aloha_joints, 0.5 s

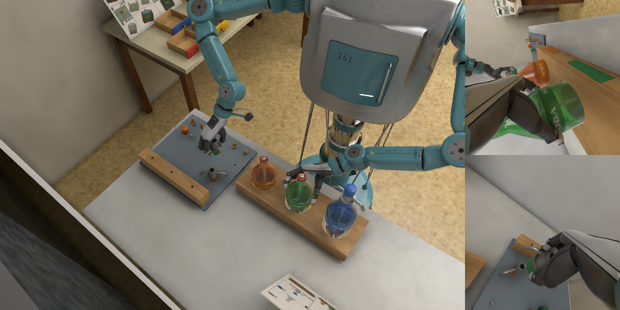R joints 70 69 -105 116 20 -62 100, 424 -358 927, 2 -1 -100, 92 -40 2, 34, tips 16 22 124, 24 70 126, 6 71 125. L joints 49 23 -104 91 -36 -29 28, 416 -32 852, 81 -14 -57, 16 99 0, 87, tips 15 6 125, 21 -97 125, 4 -96 125. Torso joints 421. Base. Camera 970 132 1896, -46 -35 -82, -50 86 -9
[0.850, 0.406, -1.822, 1.588, -0.637, -0.505, 0.485, 0.91, 0.015, 0.006, 0.125, 0.021, -0.097, 0.125, 0.004, -0.096, 0.125, 1.214, 1.198, -1.825, 2.029, 0.358, -1.082, 1.744, 0.35, 0.016, 0.022, 0.124, 0.024, 0.070, 0.126, 0.006, 0.071, 0.125, 0.421, 0.000, 0.000, 0.000]

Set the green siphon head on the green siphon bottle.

[0.850, 0.405, -1.822, 1.583, -0.637, -0.501, 0.486, 0.76, 0.015, -0.021, 0.127, 0.021, -0.077, 0.127, 0.004, -0.085, 0.125, 1.310, 1.052, -1.823, 2.175, 0.416, -1.122, 1.529, 0.20, 0.018, 0.048, 0.116, 0.022, 0.057, 0.122, 0.006, 0.058, 0.121, 0.422, 0.000, 0.000, 0.000]
